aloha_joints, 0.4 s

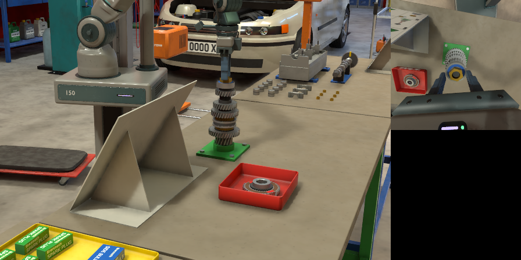R joints -85 35 -31 92 21 58 139, 298 490 1055, -1 0 -100, -100 2 1, 50. Torso joints 592. Base. Camera 2009 660 1420, -94 -14 -30, -16 99 1
[-1.491, 0.616, -0.538, 1.610, 0.366, 1.016, 2.431, 0.45, 0.592, 0.000, 0.000, 0.000]

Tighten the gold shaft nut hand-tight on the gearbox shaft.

[-1.570, 0.466, -0.608, 1.695, 0.310, 1.076, 2.455, 0.62, 0.592, 0.000, 0.000, 0.000]
